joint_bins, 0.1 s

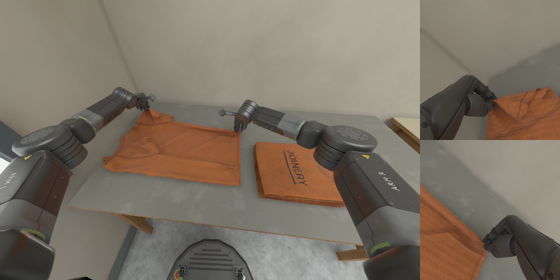R joints 82 20 -93 63 -128 57 -121, 671 -122 54, 0 0 -100, 100 -7 0, 0, tips 15 39 125, 22 49 125, 4 50 125, -12 47 122, -27 49 109. L joints 81 34 -82 42 55 -35 35, 759 389 118, 28 6 -96, -94 -19 -28, 0, tips 17 -42 125, 24 -52 126, 6 -49 126, -13 -47 122, -28 -49 109. Torso joints 286. Base. Head 2 44. Camera 99 4 576, 68 2 -73, 4 -100 0

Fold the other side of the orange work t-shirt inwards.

129 131 128 134 127 131 131 0 128 128 128 128 128 128 128 128 128 128 128 128 128 128 128 129 135 129 140 128 121 130 0 128 128 128 128 128 128 128 128 128 128 128 128 128 128 128 128 128 128 128 128 128
